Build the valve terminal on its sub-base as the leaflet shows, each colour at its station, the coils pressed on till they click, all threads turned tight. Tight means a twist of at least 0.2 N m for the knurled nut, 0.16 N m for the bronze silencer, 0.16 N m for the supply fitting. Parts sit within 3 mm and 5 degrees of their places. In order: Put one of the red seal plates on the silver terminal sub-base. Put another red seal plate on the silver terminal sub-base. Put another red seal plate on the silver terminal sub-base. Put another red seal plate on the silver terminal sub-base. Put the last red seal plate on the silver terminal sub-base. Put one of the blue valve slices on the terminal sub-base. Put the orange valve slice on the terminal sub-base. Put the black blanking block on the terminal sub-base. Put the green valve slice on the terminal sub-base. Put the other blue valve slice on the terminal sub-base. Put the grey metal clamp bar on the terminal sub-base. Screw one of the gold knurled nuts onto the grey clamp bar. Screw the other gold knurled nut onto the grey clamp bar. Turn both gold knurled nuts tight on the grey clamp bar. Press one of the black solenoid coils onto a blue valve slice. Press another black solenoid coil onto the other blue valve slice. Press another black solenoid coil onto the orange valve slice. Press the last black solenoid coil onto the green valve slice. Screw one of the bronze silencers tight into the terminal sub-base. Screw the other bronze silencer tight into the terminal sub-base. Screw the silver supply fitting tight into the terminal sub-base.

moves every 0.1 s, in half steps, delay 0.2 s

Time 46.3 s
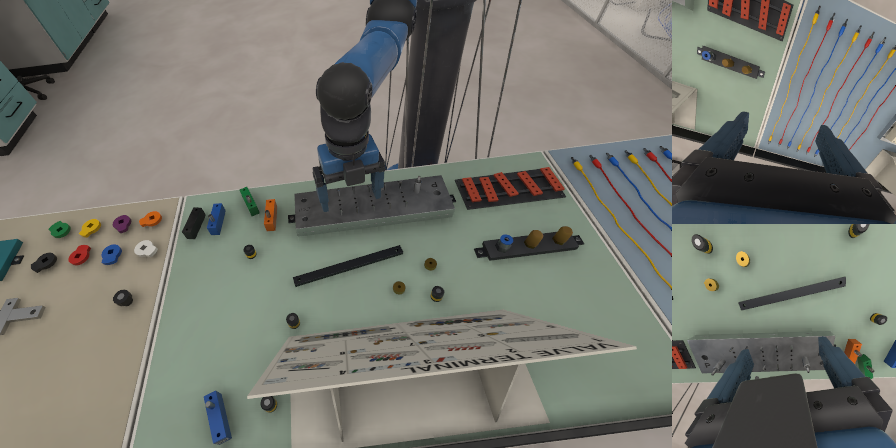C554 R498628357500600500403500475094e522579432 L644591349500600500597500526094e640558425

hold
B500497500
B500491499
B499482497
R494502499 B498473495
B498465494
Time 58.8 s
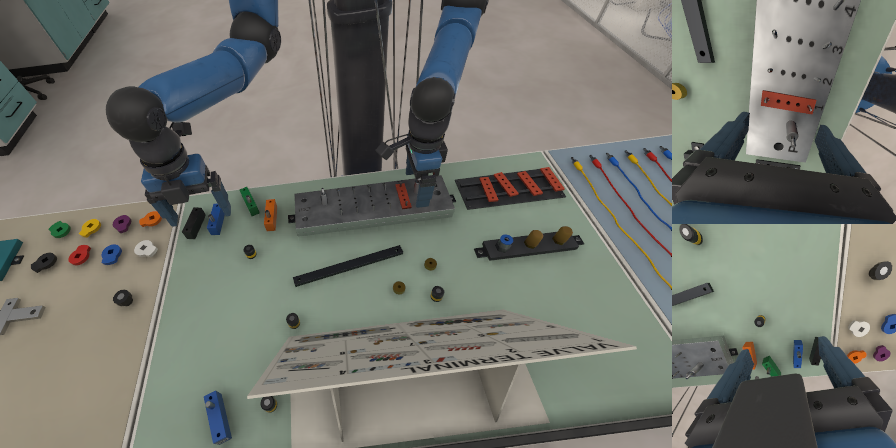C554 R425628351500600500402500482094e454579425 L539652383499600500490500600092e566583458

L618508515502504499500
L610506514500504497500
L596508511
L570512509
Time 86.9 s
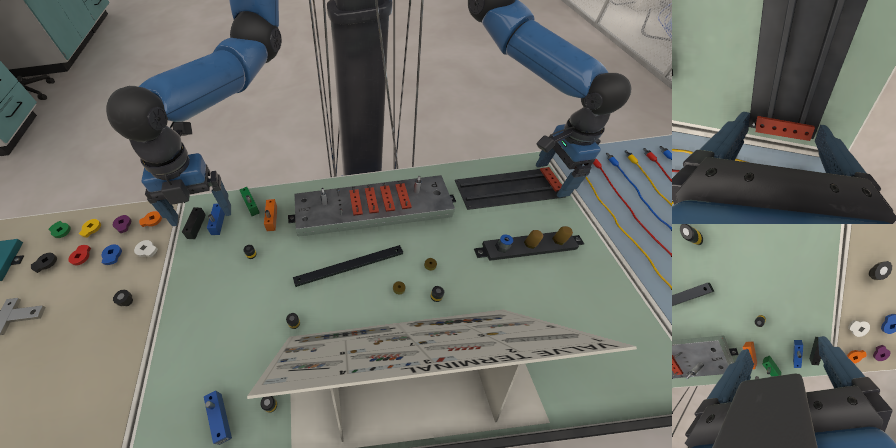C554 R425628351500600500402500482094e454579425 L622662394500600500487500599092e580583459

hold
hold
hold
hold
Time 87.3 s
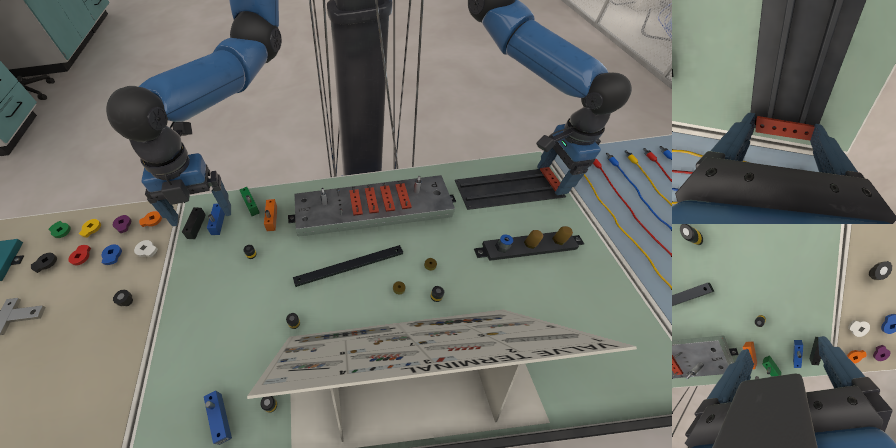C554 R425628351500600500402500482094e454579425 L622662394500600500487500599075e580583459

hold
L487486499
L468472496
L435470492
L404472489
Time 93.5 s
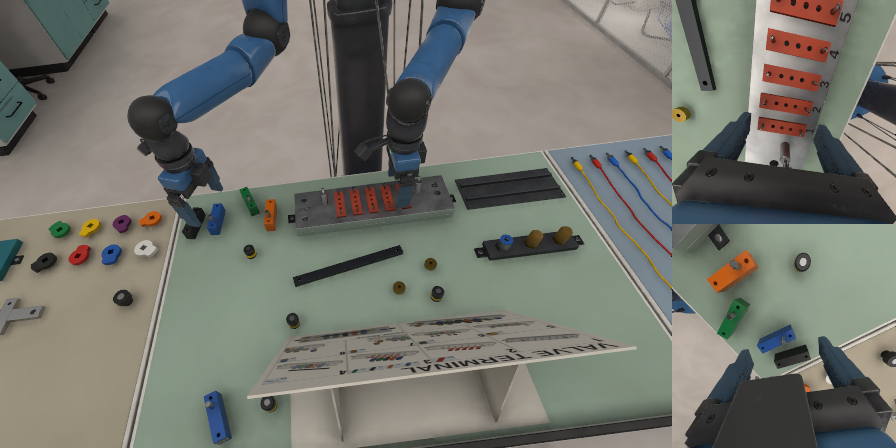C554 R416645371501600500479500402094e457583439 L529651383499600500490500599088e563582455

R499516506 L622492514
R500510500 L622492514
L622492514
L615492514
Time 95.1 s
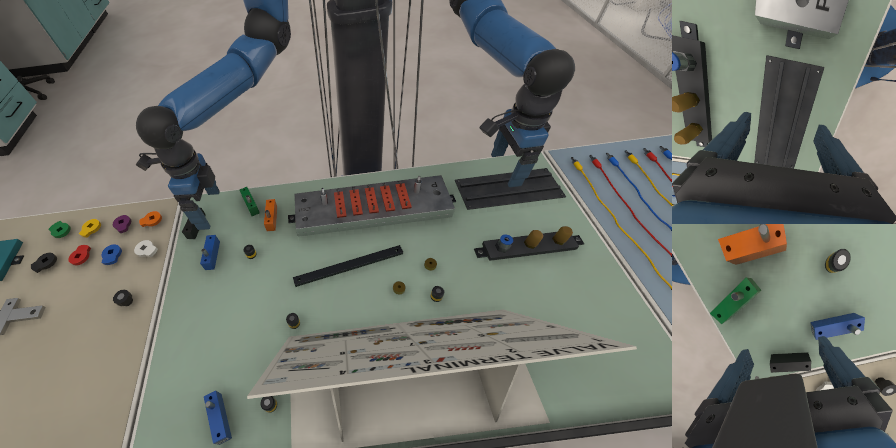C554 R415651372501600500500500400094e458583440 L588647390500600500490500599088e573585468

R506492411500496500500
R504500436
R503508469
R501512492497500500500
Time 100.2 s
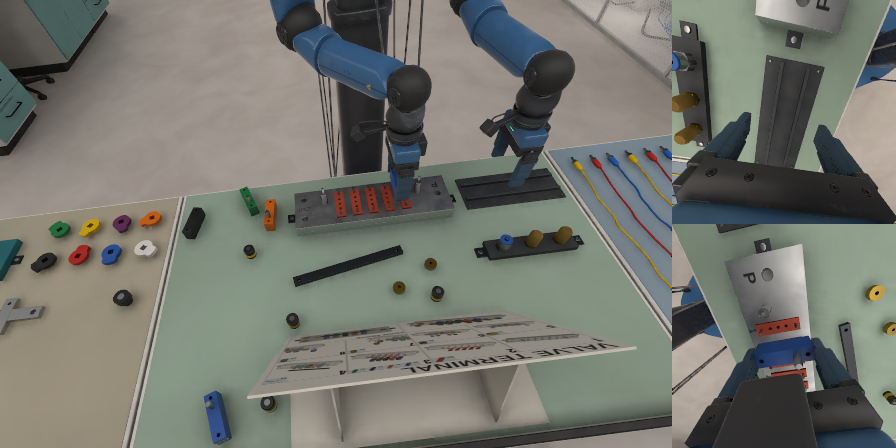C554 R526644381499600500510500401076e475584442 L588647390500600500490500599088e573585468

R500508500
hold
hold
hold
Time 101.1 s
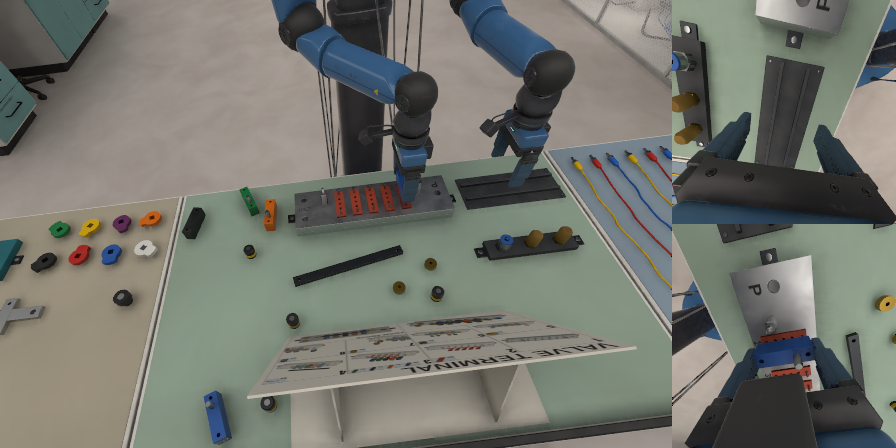C554 R529648382500600500510500401076e476583442 L588647390500600500490500599088e573585468

R500510500
R500510500
R500510500
R500510500
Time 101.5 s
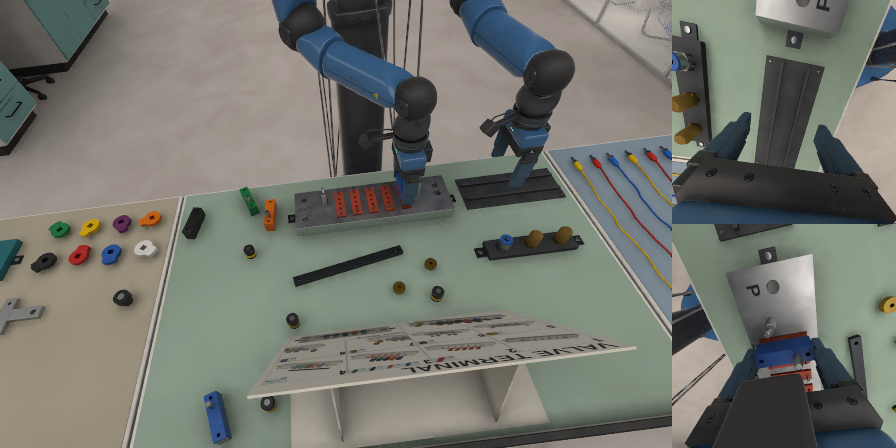C554 R529651382500600500510500401076e476583441 L588647390500600500490500599088e573585468

R500508500
R500504500
hold
hold
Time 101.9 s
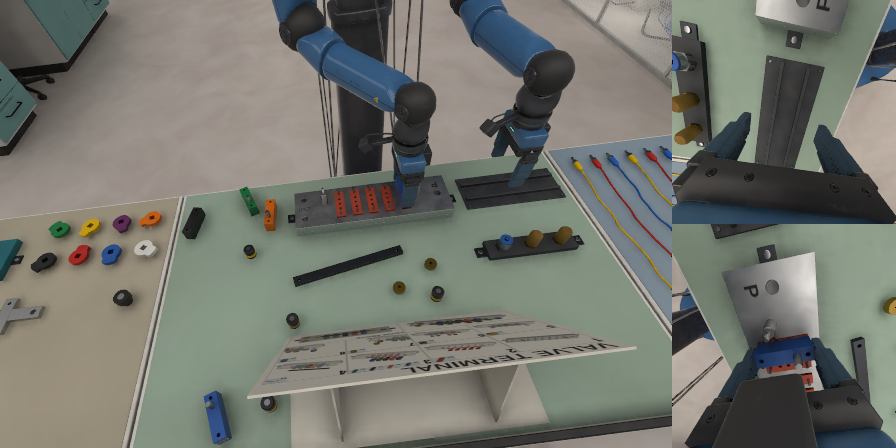C554 R529653382500600500510500401076e476583441 L588647390500600500490500599088e573585468

R498502501500498500512
hold
hold
hold
R500500500
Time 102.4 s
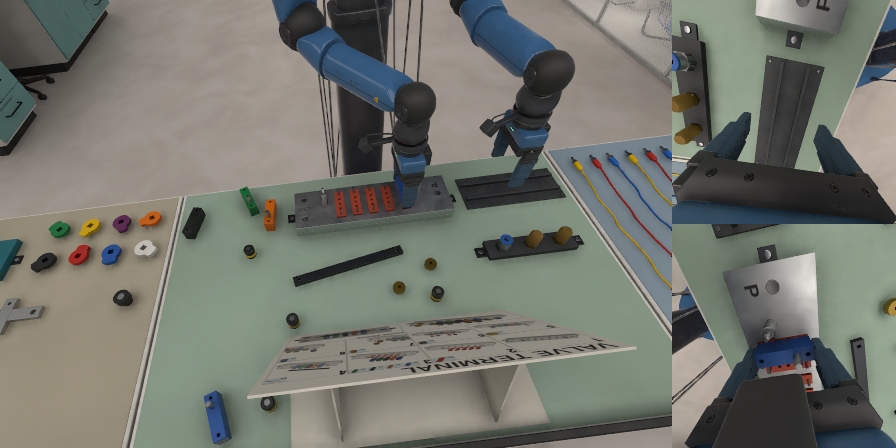C554 R529653382500600500511500401076e476583441 L588647390500600500490500599088e573585468

hold
R500488500
R500470500
R484464499500502500504
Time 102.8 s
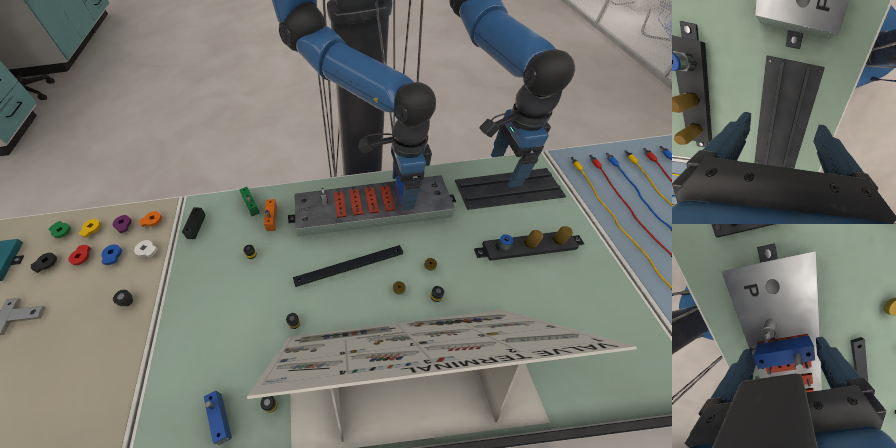C554 R529653382500600500511500401088e476583441 L588647390500600500490500599088e573585468

R456472497
R423486495
R394496491
R378500490500502500500
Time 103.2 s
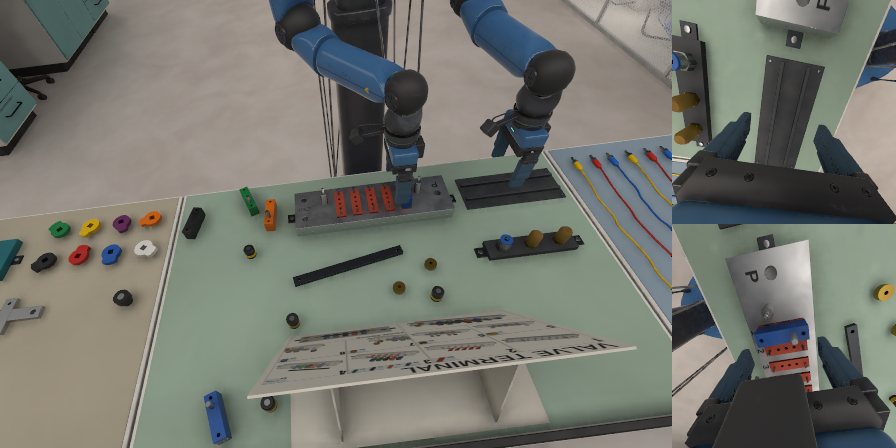C554 R522646382500600500510500401092e474584444 L588647390500600500490500599088e573585468

R375502490
R375502490500504503500
R375502490500504503500
R375502490
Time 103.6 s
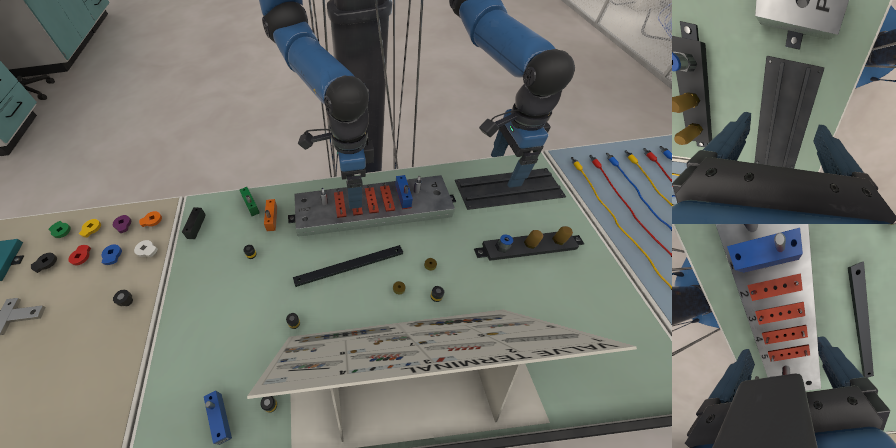C554 R496646380501600500509500400092e466585453 L587647390500600500490500599088e573585468

R374504491500502503500
R378502490500504503500
R384502491
R403506490
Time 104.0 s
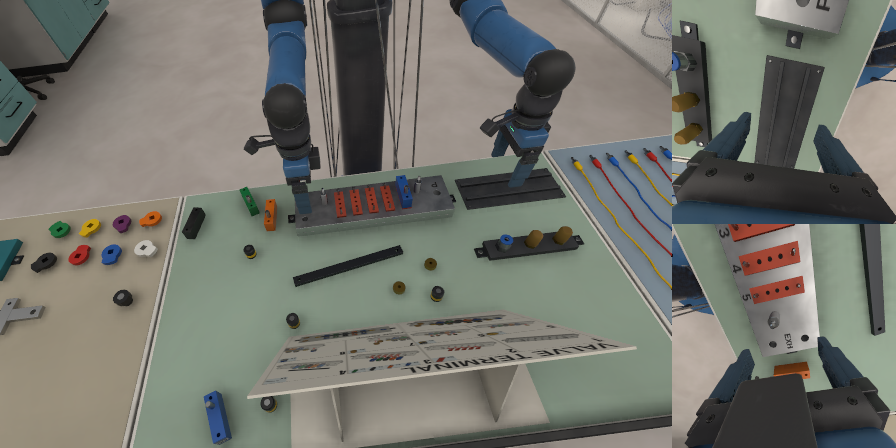C554 R469647378501600500506500400092e465585458 L588647390500600500490500599088e573585468

R429512493
R459514494
R483516497
R497512500500502500500
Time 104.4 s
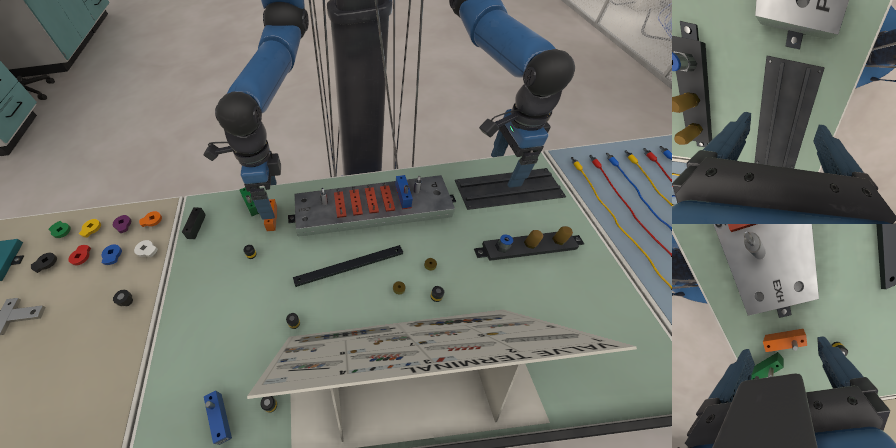C554 R450649377500600500506500400092e466585455 L588647390500600500490500599088e573585468

hold
hold
hold
hold
R499508498
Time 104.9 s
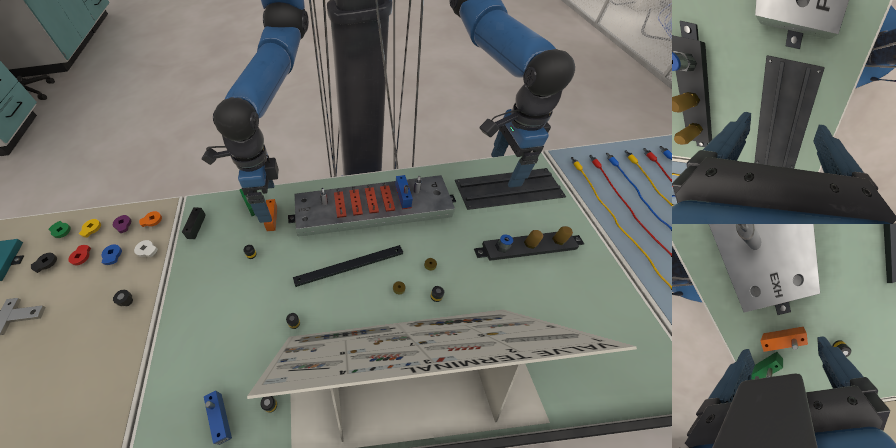C554 R449651376500600500505500400092e466585454 L588647390500600500490500599088e573585468

R497516500
R498526501
R498532501
R500534500
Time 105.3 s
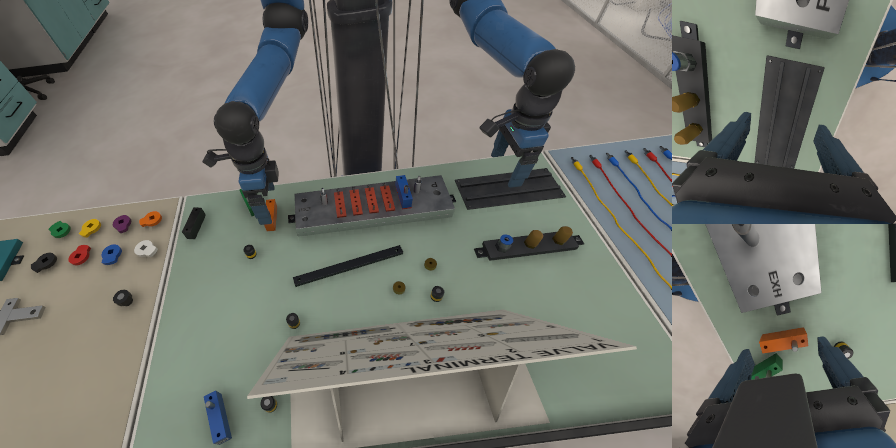C554 R449653376500600500505500400092e466585454 L588647390500600500490500599088e573585468

R500530500498500501500
R500524500
R500516500
hold
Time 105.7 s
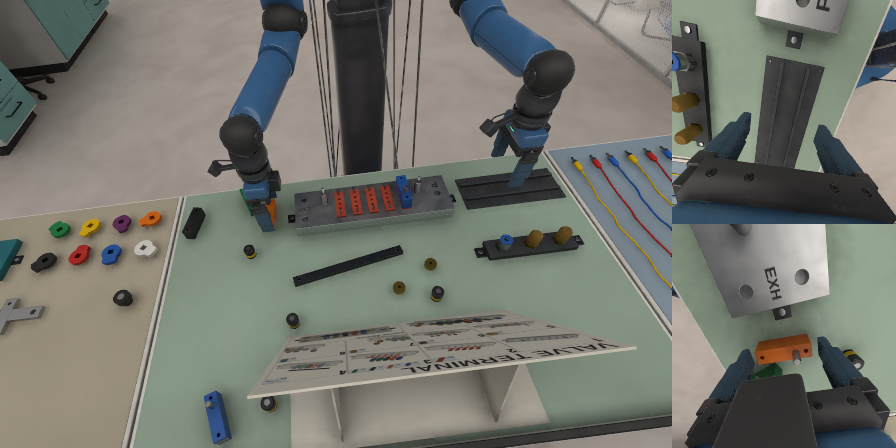C554 R449661376500600500505500400092e466585453 L588647390500600500490500599088e573585468

hold
R500500500500500500472
hold
hold
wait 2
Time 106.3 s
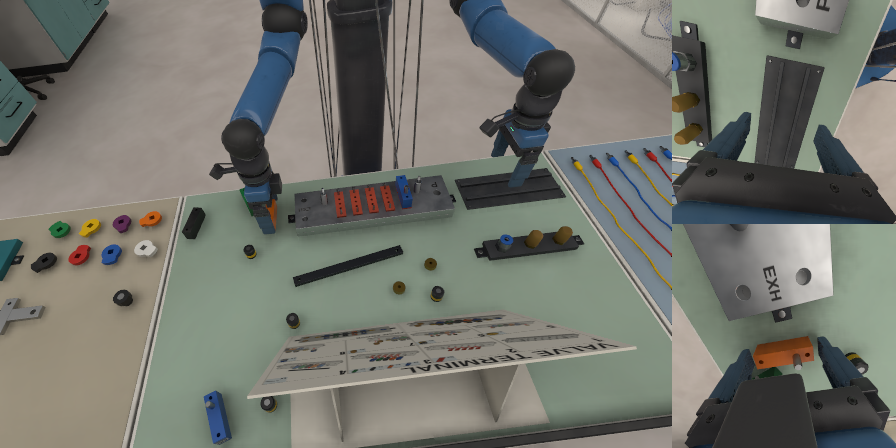C554 R449662376500600500505500400092e466585452 L588647390500600500490500599088e573585468

hold
hold
hold
R501478502
R506452501
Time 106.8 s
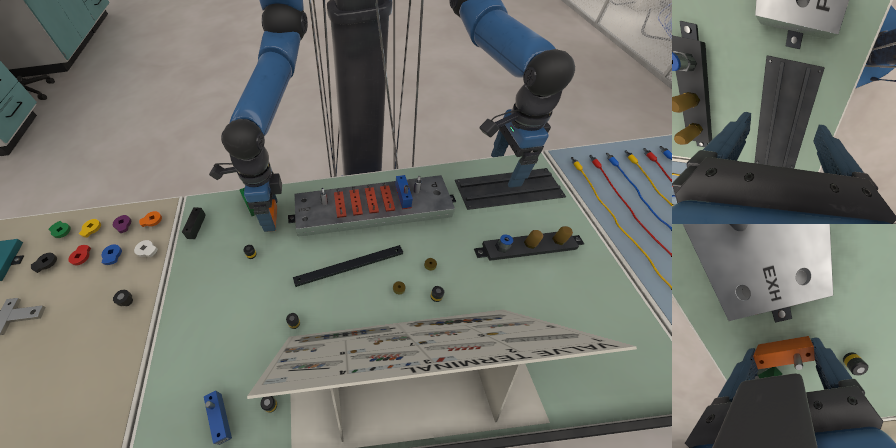C554 R449662376500600500505500400076e466585452 L588647390500600500490500599088e573585468

R521428502
R539412504500498500500
R568418506
R593438508502498499500
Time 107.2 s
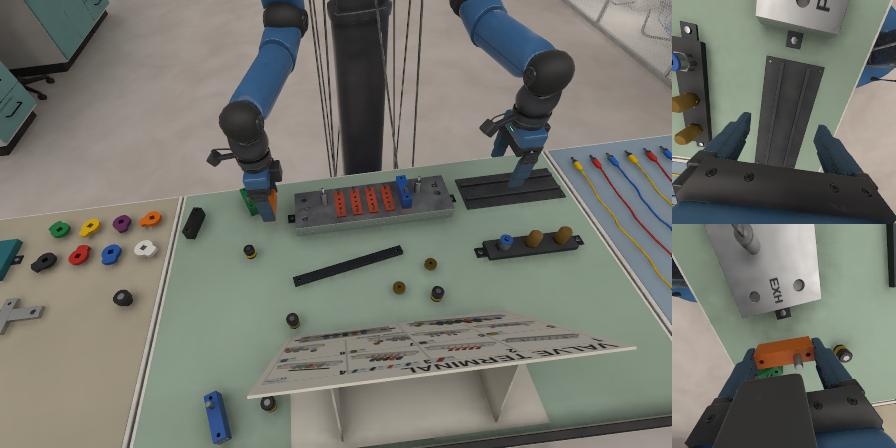C554 R452650376500600499505499400076e466585455 L588647389500600500490500599088e573585468

R611462508502496499500
R621480508
R623494509
R625502510500498497500
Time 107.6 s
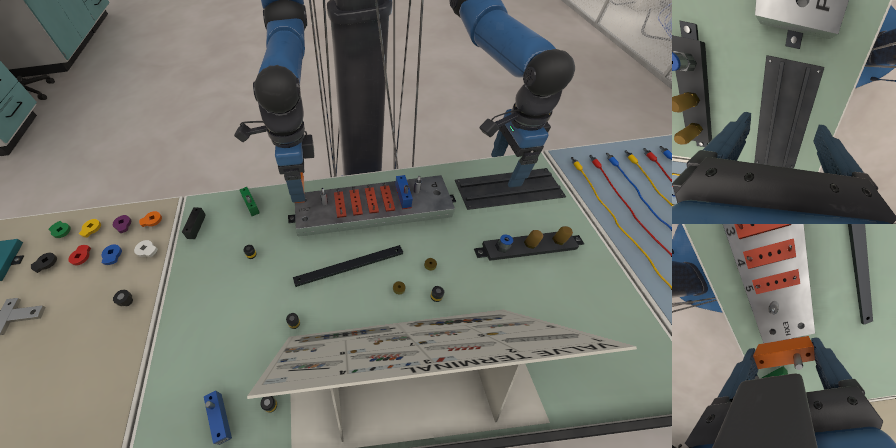C554 R473638378499600500507500400076e466585458 L588647390500600500490500599088e573585468

R625506510500496497500
R623508509
R616512509
R603518508500498500500
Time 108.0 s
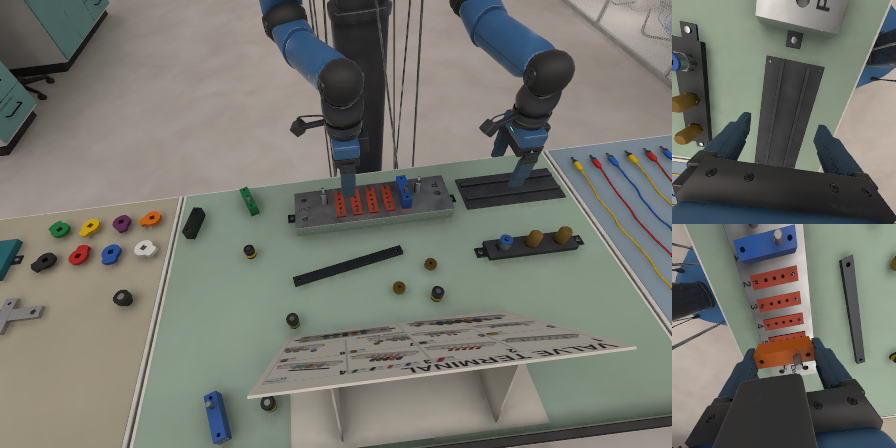C554 R500639380499600500509500400076e466585453 L588647390500600500490500600088e573585468

R572526506
R539532504
R516526501500500497500
R504518499 L498498501
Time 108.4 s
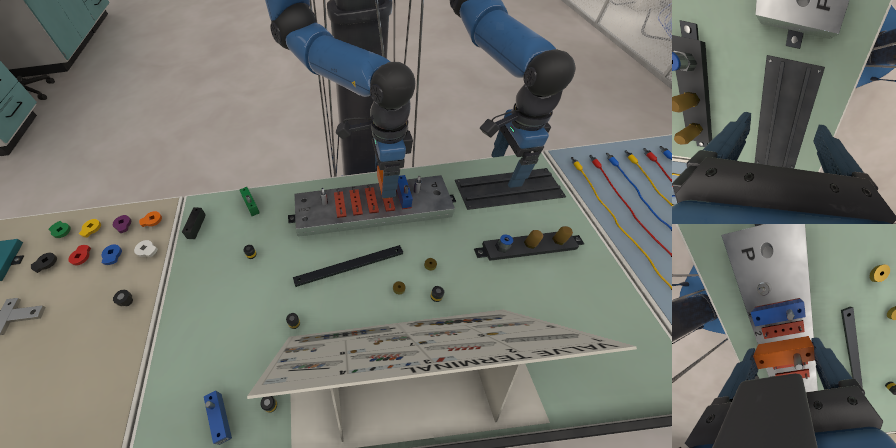C554 R519644381499600500510500401076e471584446 L588647389500600500490500600088e573585468

R500508500
hold
hold
hold
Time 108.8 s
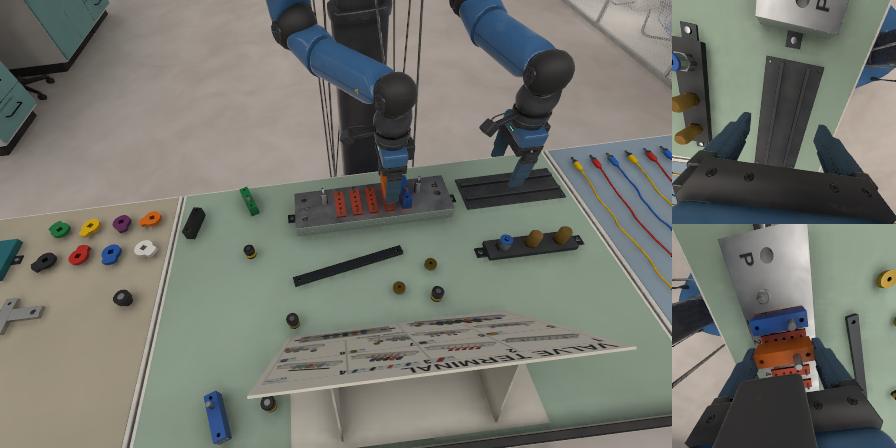C554 R520647381500600500510500401076e472584445 L587647390500600500490500599088e573585468

hold
R500502500
R500506500
R501508502
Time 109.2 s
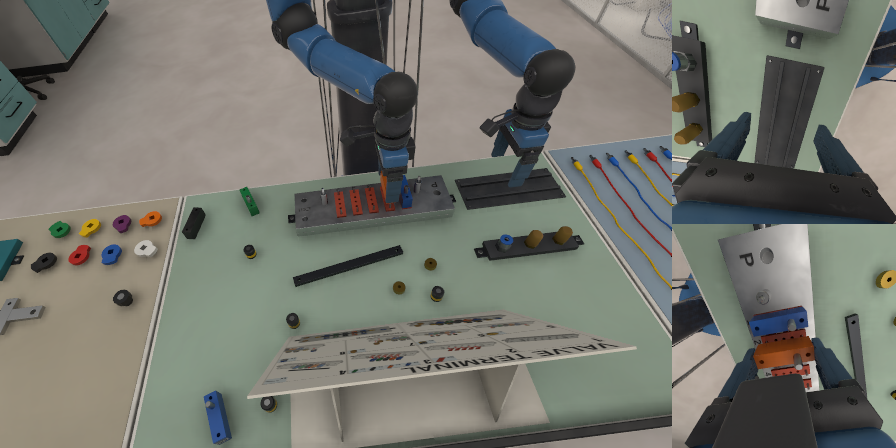C554 R520647381500600500510500401076e472584445 L588647390500600500490500599088e573585468

R501508502
R500510500
R500510500
R500510500
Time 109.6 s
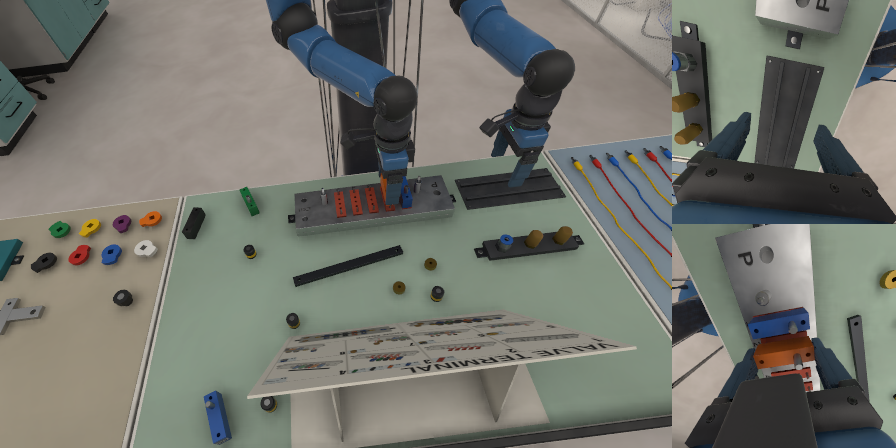C554 R520649381500600500510500401076e472584445 L588647390500600500490500599088e573585468

R500510500
R500510500
R500510500
R500506500
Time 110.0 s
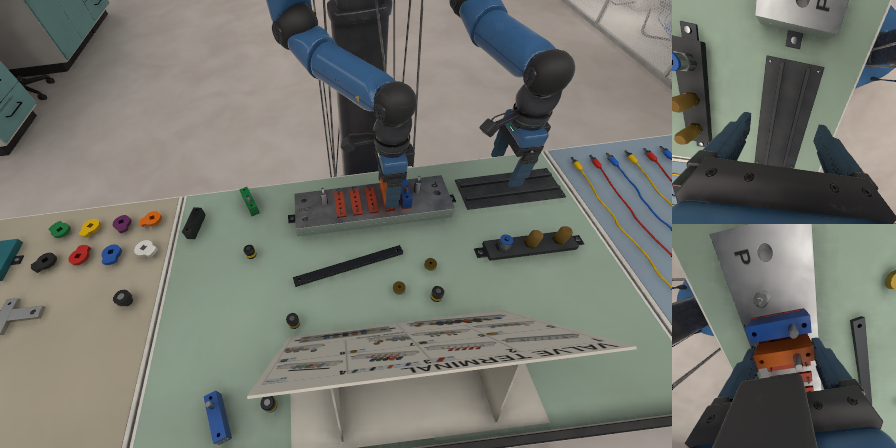C554 R520652381500600500510500401076e472584445 L588647390500600500490500599088e573585468

hold
hold
R498502501500500500512
hold
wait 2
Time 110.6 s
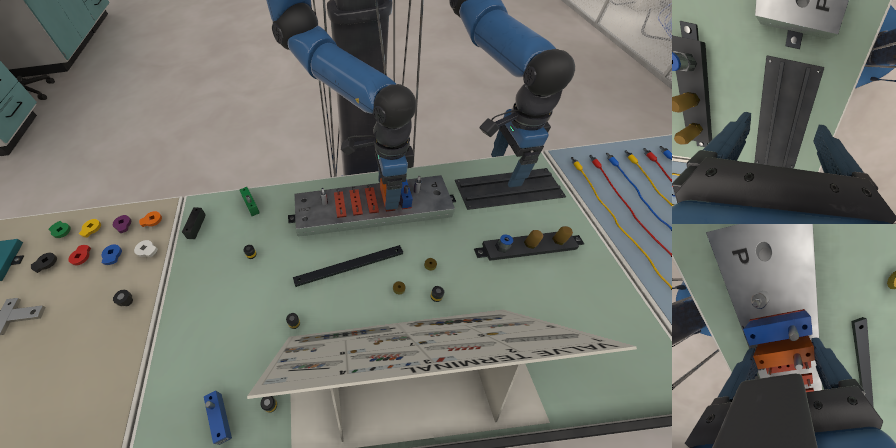C554 R520653381500600500510500401076e472584445 L588647390500600500490500599088e573585468

R500500500
hold
R500488500
R500470500
R486466500500500500504
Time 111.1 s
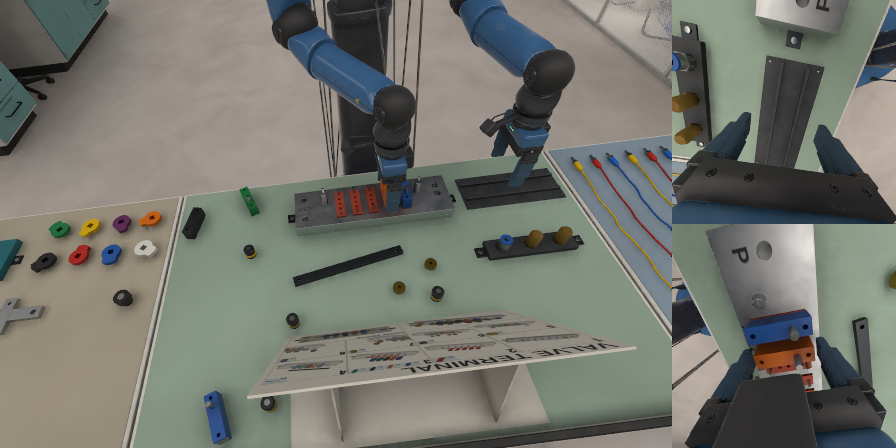C554 R520653381500600500510500401088e472584445 L588647390500600500490500599088e573585468

R459474497
R428486494500502500500
R398496491500504500500
R379502492500506500500
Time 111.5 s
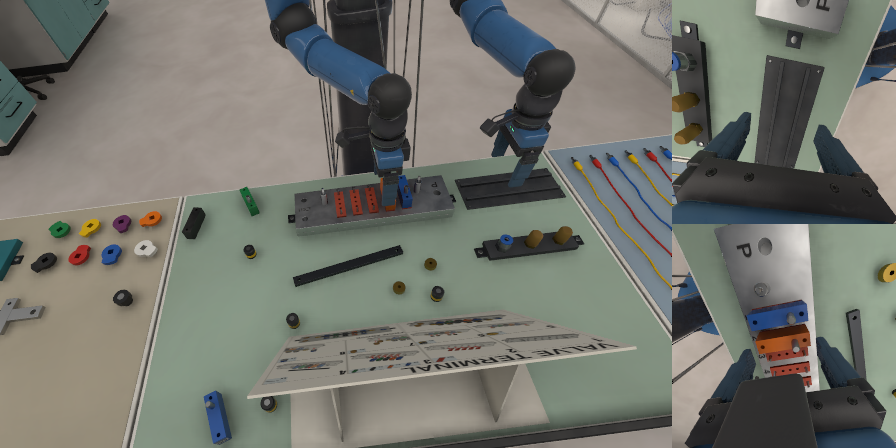C554 R516647381500600500510500401088e470584447 L588647390500600500490500599088e573585468

R377504491500508500500
R378506490500508503500
R378506490500508503500
R377506491500508503500
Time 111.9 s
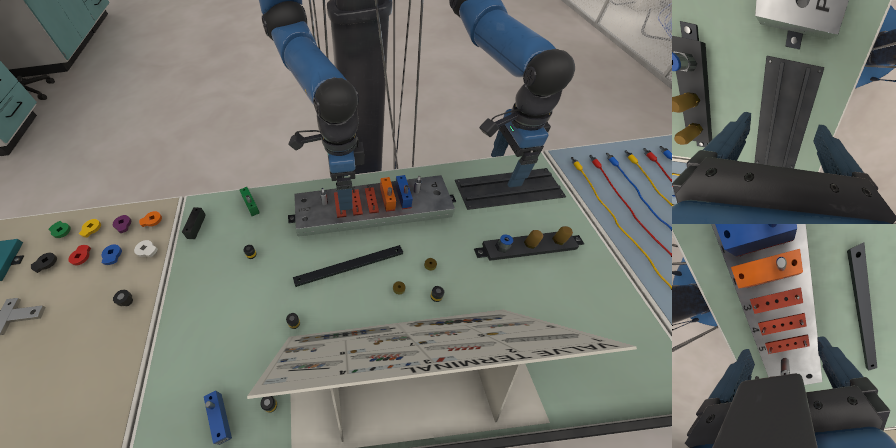C554 R491647379501600500506500400092e465585455 L587647390500600500490500599088e573585468

R375504490500508503500
R375506490501508502500
R375506490501508502500
R374504488500508503500
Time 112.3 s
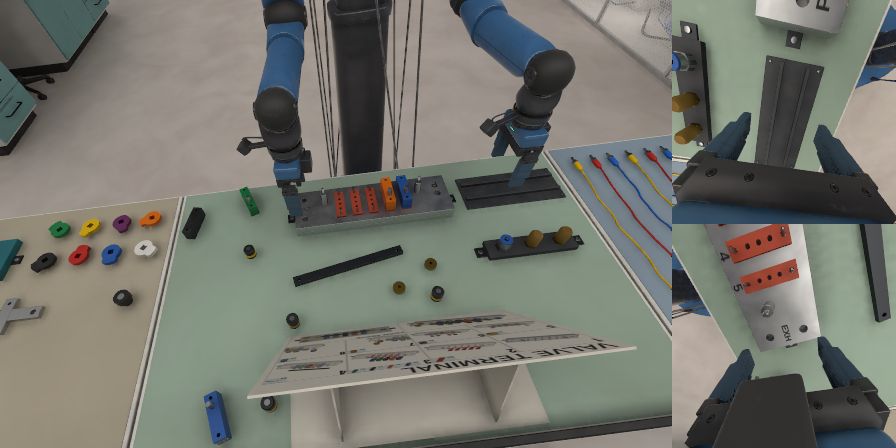C554 R464648377500600500500500400092e466585457 L588647390500600500490500599088e573585468

R375504490500508503500
R375504490500506503500
R377504488500506503500
R379504487500506503500
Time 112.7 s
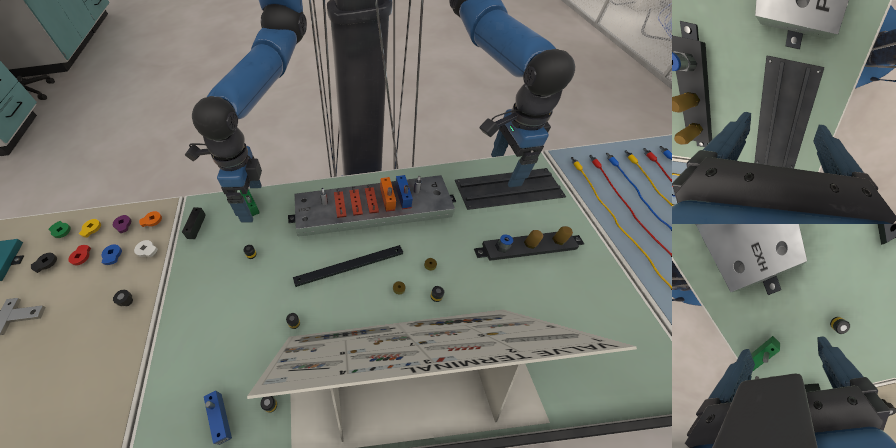C554 R437649375501600500494500400092e465585450 L588647390500600500490500599088e573585468

R384504488501506502500
R407508492
R434512493498502501500
R462514495498502501500
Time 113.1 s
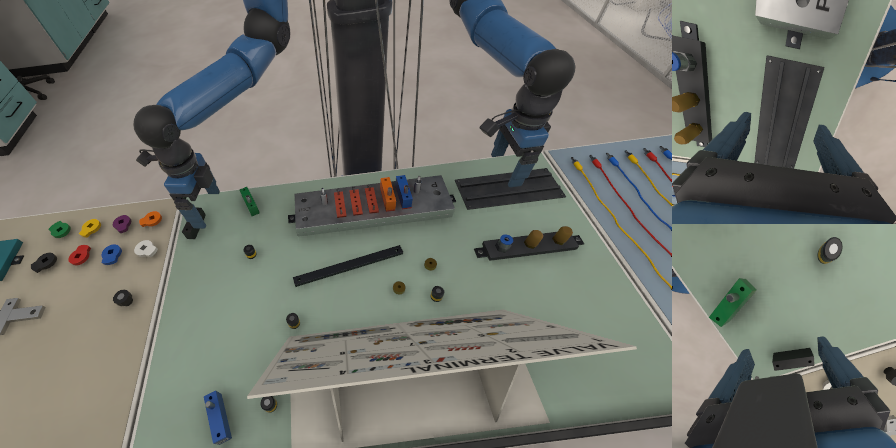C554 R411650374501600500489500401092e456583439 L588647390500600500490500599088e573585468

R486514498
R498510501
R500504500
hold
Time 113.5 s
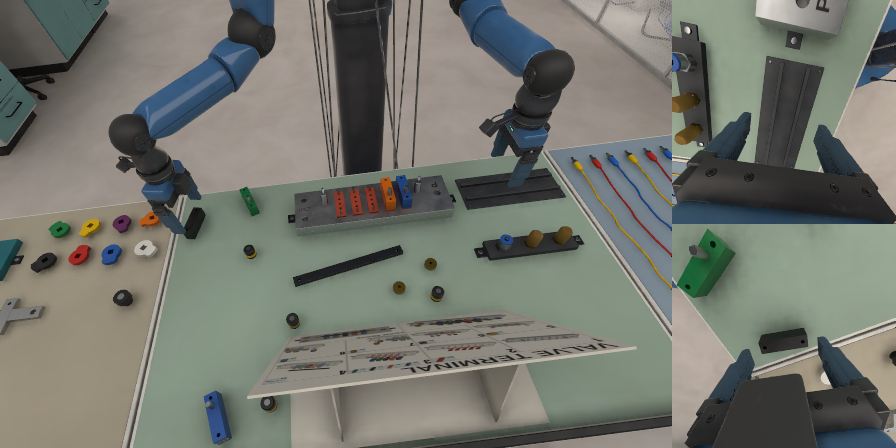C554 R401654373501600500488500401092e450581434 L587647390500600500490500599088e573585468

hold
hold
R500508500
R500518500
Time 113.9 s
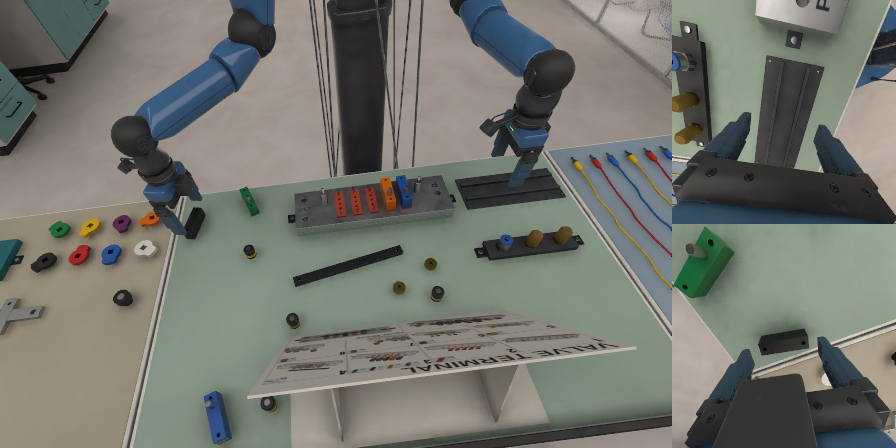C554 R401654373500600500488500401092e451581434 L588647390500600500490500599088e573585468

R500524500
R500528500
R501524502
R501516502
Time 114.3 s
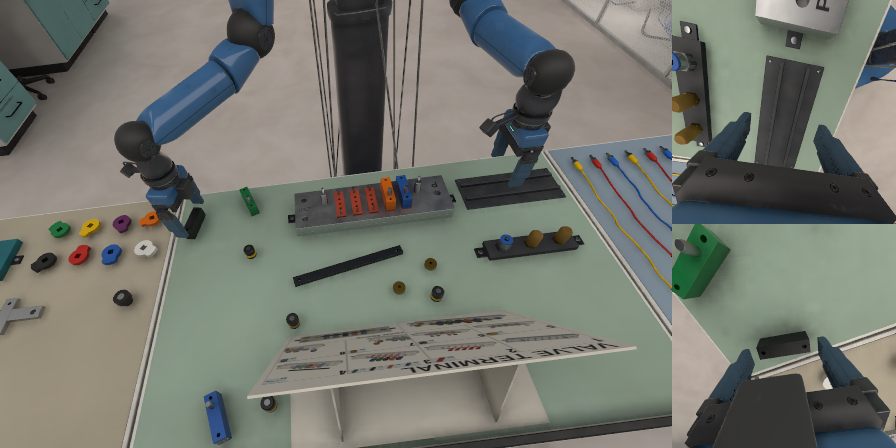C554 R401658373500600500488500401092e450581433 L588647390500600500490500599088e573585468

R500508500
hold
hold
R501500502500500500472
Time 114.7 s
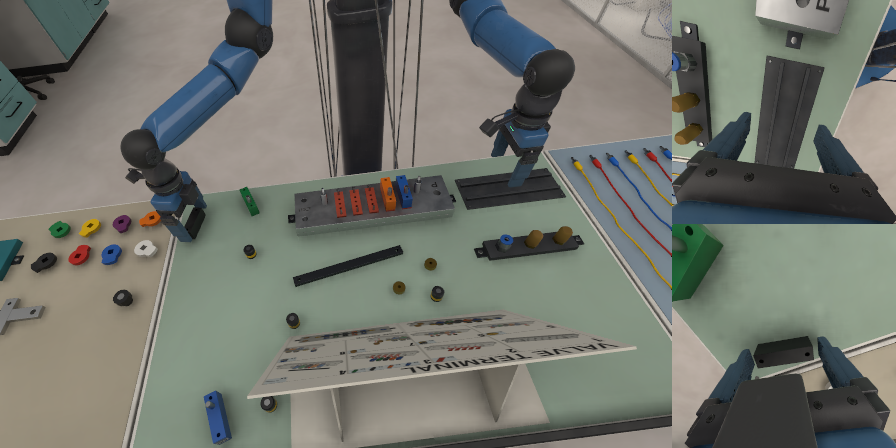C554 R401662373500600500488500401092e449581433 L588647390500600500490500599088e573585468

hold
hold
hold
hold
hold
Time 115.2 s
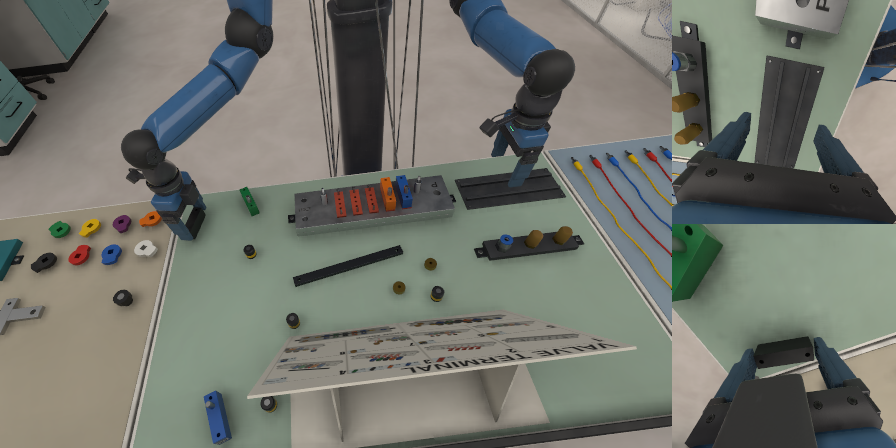C554 R401662373500600500488500401076e449581433 L588647390500600500490500599088e573585468

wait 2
R506480501
R516462501
R541450503500498500500
R571446504500496500500
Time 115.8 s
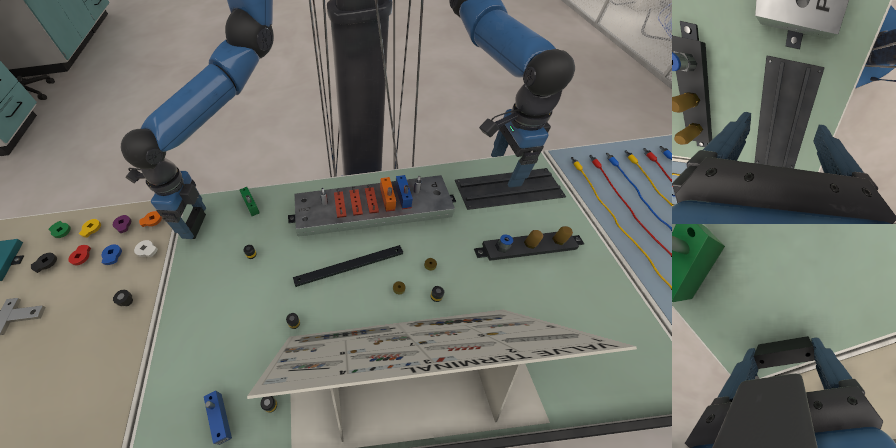C554 R402660373500600500488500401076e450581433 L587647390500600500490500599088e573585468

R596454508500494500500
R609464509500494500500
R616472509500494500500
R616478509502492499500
